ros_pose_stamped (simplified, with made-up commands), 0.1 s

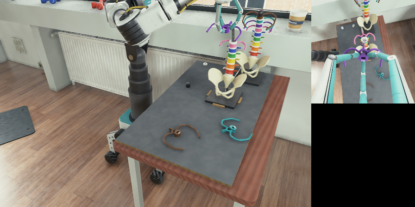R 556 -141 1136, 0 45 -89, 75 -59 -29, 26, tips 0 -20 199, 17 11 199, -15 9 199. Base. Camera 824 -1169 1451, -43 71 -55, 87 50 -4
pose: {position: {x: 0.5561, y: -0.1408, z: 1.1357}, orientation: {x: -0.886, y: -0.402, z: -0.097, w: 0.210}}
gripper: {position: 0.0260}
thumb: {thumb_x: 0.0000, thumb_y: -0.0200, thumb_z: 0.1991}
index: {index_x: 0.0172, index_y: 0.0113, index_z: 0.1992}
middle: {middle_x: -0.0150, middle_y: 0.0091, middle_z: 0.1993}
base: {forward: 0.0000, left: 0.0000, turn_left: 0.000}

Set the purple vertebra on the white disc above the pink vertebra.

pose: {position: {x: 0.5675, y: -0.1179, z: 1.1601}, orientation: {x: -0.853, y: -0.456, z: -0.123, w: 0.222}}
gripper: {position: 0.0113}
thumb: {thumb_x: -0.0010, thumb_y: -0.0130, thumb_z: 0.1971}
index: {index_x: 0.0062, index_y: 0.0043, index_z: 0.1952}
middle: {middle_x: -0.0048, middle_y: 0.0036, middle_z: 0.1961}
base: {forward: -0.0001, left: 0.0000, turn_left: 0.000}
